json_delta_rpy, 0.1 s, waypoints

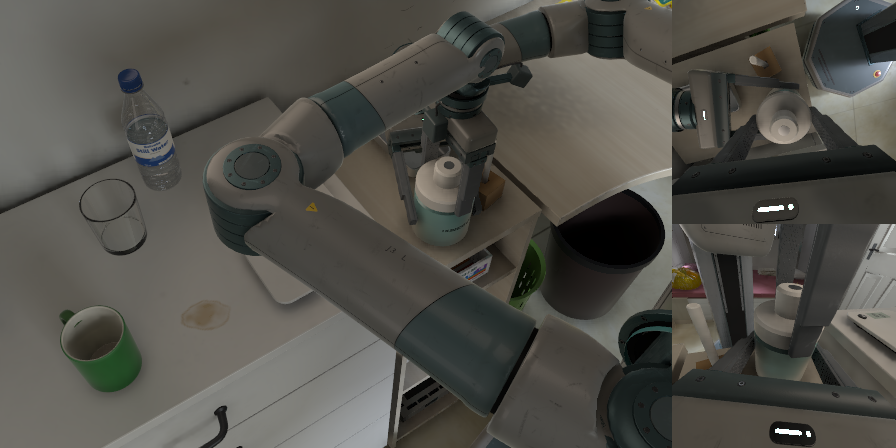R 468 -48 801, -74 57 -34, 61 79 0, 93. L 477 -54 855, 0 0 -100, -92 38 0, 93. Base. Camera 119 554 1661, 43 -43 -79, -73 -68 -2

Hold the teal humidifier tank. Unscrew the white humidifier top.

{"right": {"position": {"x": 0.8, "y": -0.7, "z": 0.0}, "rotation": {"roll": -0.2, "pitch": -0.2, "yaw": -0.1}, "grip": 0.65}, "left": {"position": {"x": -0.7, "y": -0.3, "z": -0.2}, "rotation": {"roll": 0.1, "pitch": 0.1, "yaw": -0.2}, "grip": 0.81}, "base": {"forward": -0.6, "left": 0.1, "turn_left": 0.0}}
